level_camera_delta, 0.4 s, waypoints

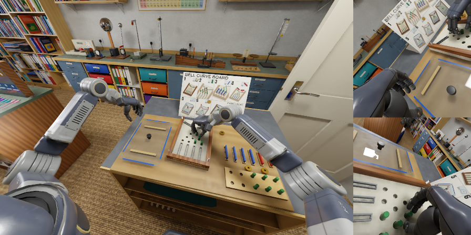R 118 508 461, -5 100 2, -69 -4 72, 24, tips 15 27 125, 24 66 126, 6 66 125, -10 41 61, -22 40 56. L -217 412 490, 0 100 0, -60 0 -80, 39, tips 15 -20 124, 21 -74 125, 4 -74 125, -12 -74 122, -28 -76 109. Base. Camera 564, 0 65 76, 100 0 0

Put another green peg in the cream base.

R506476492500500500501t500500500i500500500m500500500r500500505l500500503 L500500500500500500501t500500500i500500500m500500500r500500500l500499500 B500500500
